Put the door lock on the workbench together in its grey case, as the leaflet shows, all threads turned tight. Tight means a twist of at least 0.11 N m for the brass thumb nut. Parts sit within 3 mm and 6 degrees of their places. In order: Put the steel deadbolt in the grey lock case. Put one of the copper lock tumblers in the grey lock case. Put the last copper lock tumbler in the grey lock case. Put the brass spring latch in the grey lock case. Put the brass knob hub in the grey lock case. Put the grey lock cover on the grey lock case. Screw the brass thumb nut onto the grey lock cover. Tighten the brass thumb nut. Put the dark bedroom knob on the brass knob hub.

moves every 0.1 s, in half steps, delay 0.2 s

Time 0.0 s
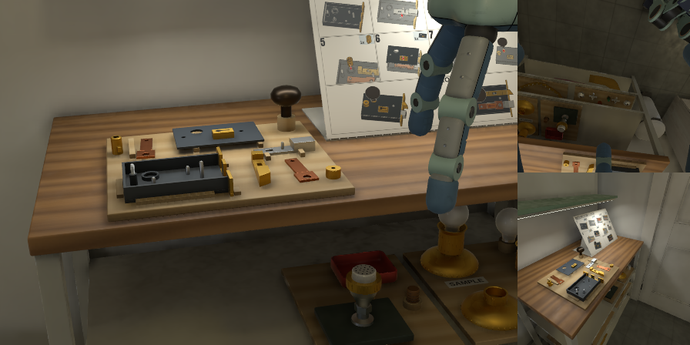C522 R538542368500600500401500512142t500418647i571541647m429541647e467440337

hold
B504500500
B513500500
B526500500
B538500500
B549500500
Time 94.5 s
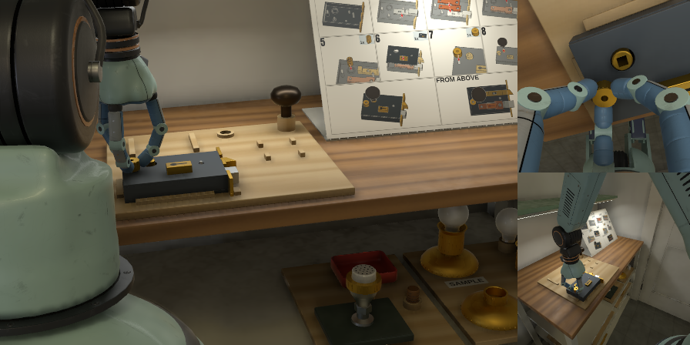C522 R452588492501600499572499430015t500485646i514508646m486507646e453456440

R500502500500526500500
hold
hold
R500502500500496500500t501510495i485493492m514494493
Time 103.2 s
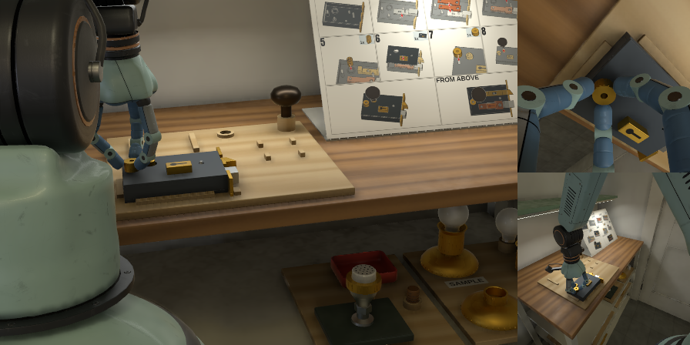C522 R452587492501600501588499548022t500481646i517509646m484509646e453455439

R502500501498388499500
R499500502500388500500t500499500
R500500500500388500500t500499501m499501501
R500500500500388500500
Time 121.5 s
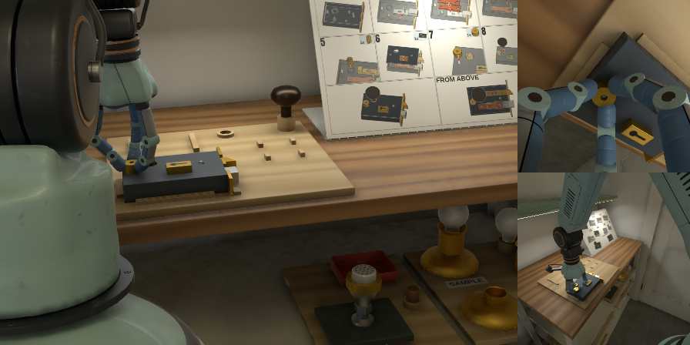C522 R452588492501600501598499522015t500485646i515505646m488511646e453456439

Ri479499490m510477489
hold
Ri486495492m515480488
hold
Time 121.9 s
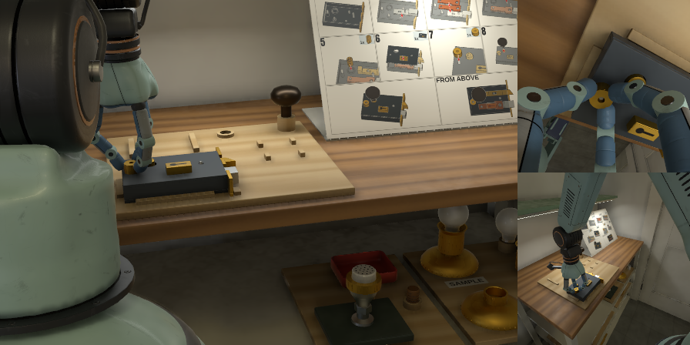C522 R452588493501600501599499515015t500484646i508509645m485510647e453456440

R499500496500502500500
R499500496500532500500
R499500496500570500500t500515493i487494493m515479487
R499500496500590500500
R497500495498594499500i486497493m513476487
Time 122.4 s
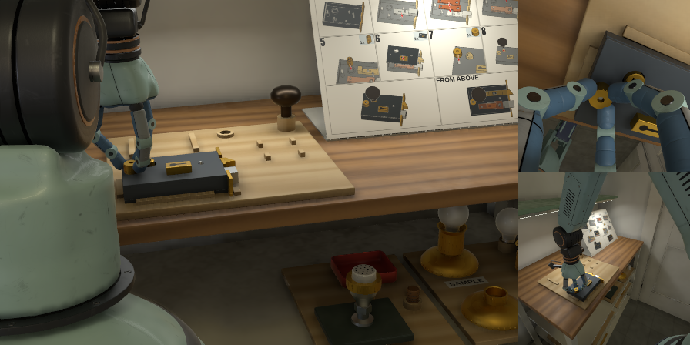C522 R452588493501600501600499498014t500484646i509507645m486511647e453456440

R498500499500496500500t500515492i485500493
Ri483503492
hold
hold
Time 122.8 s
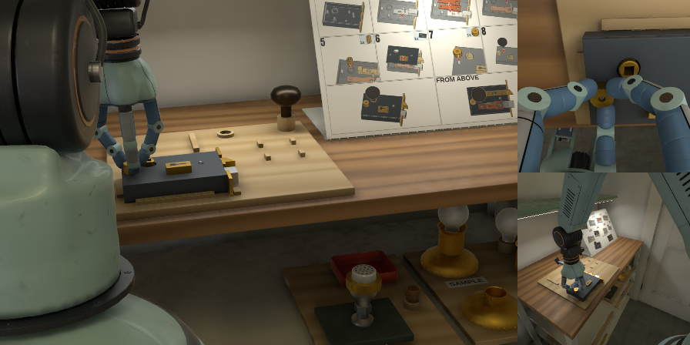C522 R452588492501600501596499473014t500485646i511505645m485509646e453456440

hold
R500500500500508500500
R500500500500518500500
R500500500500520500500
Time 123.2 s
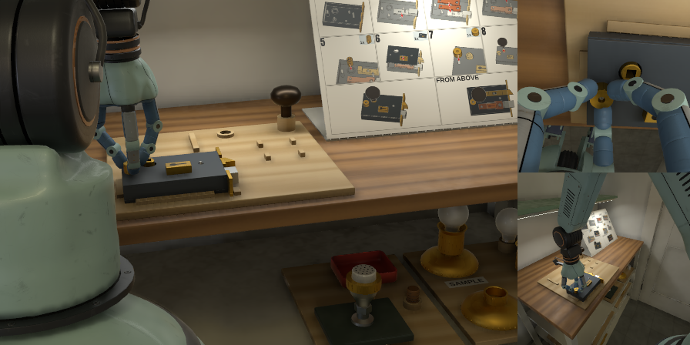C522 R452588492502600501597499474014t500485646i511506645m484508647e453456440

R500500500500520500500
Rt500514493i484502493m517480486
R500500500500494500500
hold
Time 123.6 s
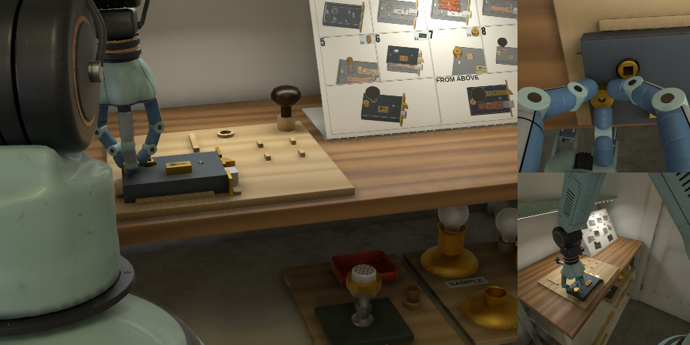C522 R452588492502600500592499462015t500485646i512505645m484509647e453457440

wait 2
Ri484503494
Rt500508496i492499497m511490493
Rt500501500i499500500m501499500
Rt500498500i501501500m498501500
Rt500496500i503502500m497501500
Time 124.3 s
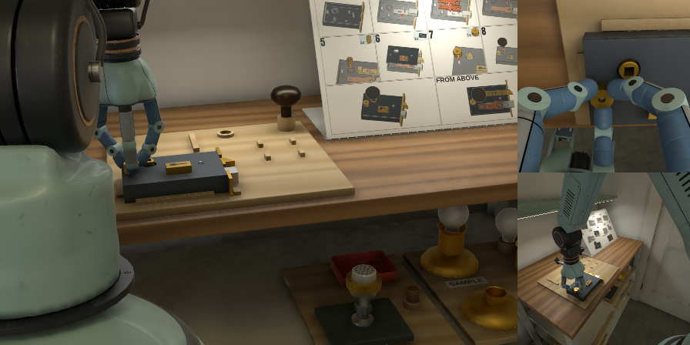C522 R452588492502600500594499466015t500485646i512505645m484509647e453457440

hold
hold
Ri502502500
Rt500499500i502503501
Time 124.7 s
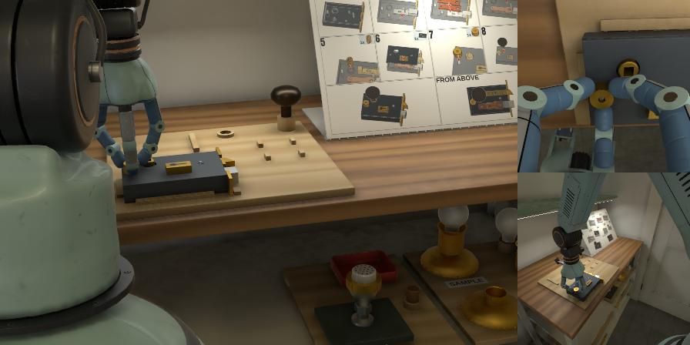C522 R452588492502600501594499465021t500481646i514506645m482510647e453457440

Ri502503501m501500500
Ri502502501
hold
hold
hold
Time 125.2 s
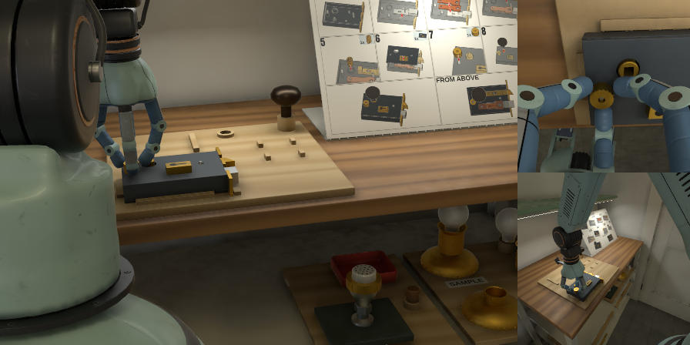C522 R452588492502600501594499465024t500480646i517509646m482510647e453457440

hold
R503478503500492500500t500490501i509505501m492505500
R508456508502482501500t500482501i516509501m485509500
R524450525502464499500i515509500
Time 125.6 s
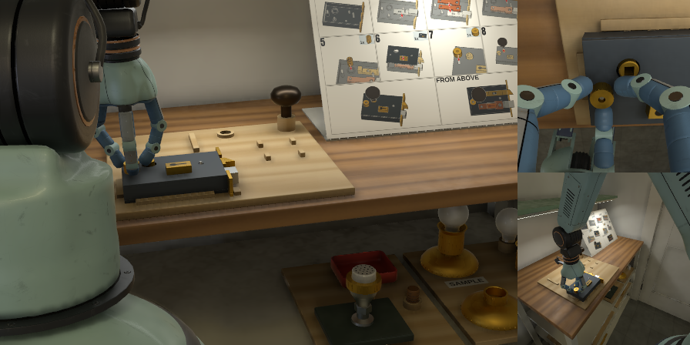C522 R452588492502600501594499465025t500480646i517510646m482510647e453457440

R544454545503444497500
R559462564505422497500
R570472571505406495500
R571480573506398493500
